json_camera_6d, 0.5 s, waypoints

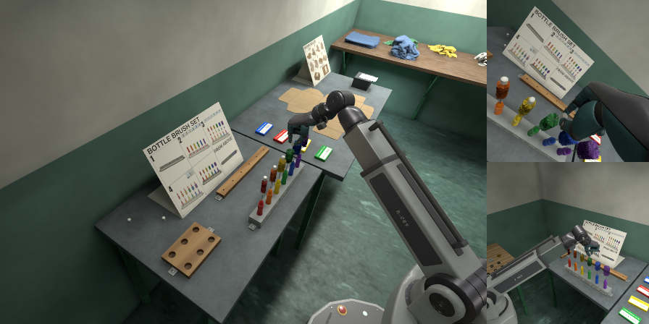R 191 -76 1030, -6 75 66, -83 -41 38, 0, tips 16 41 122, 16 64 123, 7 34 77, -9 30 71, -17 31 63. Base. Camera 874, 6 -75 -66
{"arm": {"position": [0.191, -0.076, 1.030], "rotation": [-0.555, 0.528, -0.642, -0.830, -0.406, 0.384], "gripper": 0.000, "thumb": [0.016, 0.041, 0.122], "index": [0.016, 0.064, 0.123], "middle": [0.007, 0.034, 0.077], "ring": [-0.009, 0.030, 0.071], "little": [-0.017, 0.031, 0.063]}, "base": [0.000, 0.000, 0.000]}

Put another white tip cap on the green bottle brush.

{"arm": {"position": [0.187, -0.064, 1.035], "rotation": [-0.548, 0.532, -0.646, -0.834, -0.401, 0.379], "gripper": 0.001, "thumb": [0.017, 0.046, 0.120], "index": [0.016, 0.061, 0.121], "middle": [0.007, 0.034, 0.078], "ring": [-0.009, 0.030, 0.070], "little": [-0.017, 0.031, 0.063]}, "base": [0.000, 0.000, 0.000]}
